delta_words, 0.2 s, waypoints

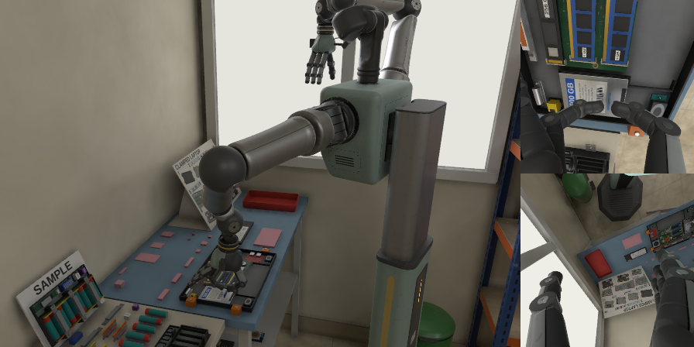R 226 187 1558, 0 100 0, -58 0 -81, 126, tips 0 -75 145, 23 74 147, 0 74 147, -23 74 147. L -105 760 1089, -9 100 2, 96 9 -26, 8, tips 0 14 128, 23 -103 129, 0 -12 130, -23 -103 129. Base. Camera 790, 0 34 94, 100 0 0

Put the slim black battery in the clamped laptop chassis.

R right 0 tipaway 0 L up 1 away 5 cw 1 open 1t500500500i500500500m500498500r500500500 B500500500
